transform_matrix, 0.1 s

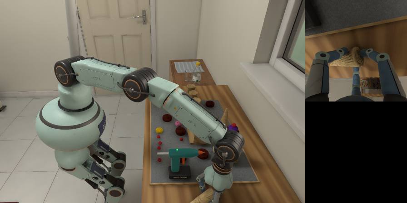R 515 -420 778, -9 -2 -100, 73 -68 -5, 38, tips 0 -31 146, 16 10 146, -26 16 146. Base. Camera 305 -843 1487, 1 83 -56, 100 -3 -3
matrix: 0.673 0.734 -0.091 0.515 0.735 -0.677 -0.020 -0.420 -0.076 -0.054 -0.996 0.778; gripper: 0.038; thumb: 0.000 -0.031 0.146; index: 0.016 0.010 0.146; middle: -0.026 0.016 0.146
base: 0.000 0.000 0.000

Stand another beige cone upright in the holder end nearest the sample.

matrix: 0.677 0.735 -0.049 0.530 0.732 -0.678 -0.065 -0.414 -0.081 0.008 -0.997 0.803; gripper: 0.023; thumb: 0.000 -0.026 0.145; index: 0.010 0.006 0.143; middle: -0.019 0.010 0.144
